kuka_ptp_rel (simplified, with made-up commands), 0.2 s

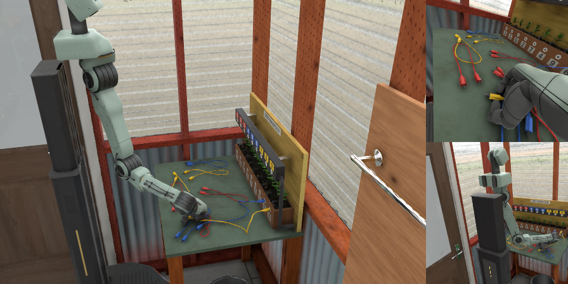R joints 50 9 79 38 -105 -80, 392 -182 -2, -22 26 -94, 75 66 0, 12, tips 23 34 128, 24 78 131, 8 52 89, -13 48 79. Torso joints 785. Base. Camera 235 -1622 1121, 17 88 -45, 98 -20 -2

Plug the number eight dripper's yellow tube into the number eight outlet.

PTP_REL {A1 0.00, A2 -0.05, A3 0.49, A4 0.07, A5 -0.34, A6 0.27}
GRIP(8.3)
SET_thumb({thumb_x 0.2, thumb_y 3.1, thumb_z -0.2})
SET_index({index_x 0.1, index_y -4.1, index_z -0.2})
